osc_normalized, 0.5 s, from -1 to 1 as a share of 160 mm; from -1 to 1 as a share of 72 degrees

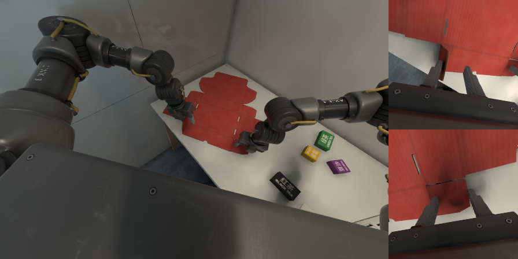R 415 -161 17, 15 8 -98, -15 -98 -10, 61. L 459 130 85, 10 -26 -96, -14 -96 24, 44. Base. Camera 116 15 604, 50 12 -86, 23 -97 0

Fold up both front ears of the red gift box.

[0.000, 0.000, 0.000, 0.000, 0.000, 0.000, -0.10, -0.034, -0.255, -0.167, -0.104, 0.016, 0.001, 0.35, 0.000, 0.000, 0.000]
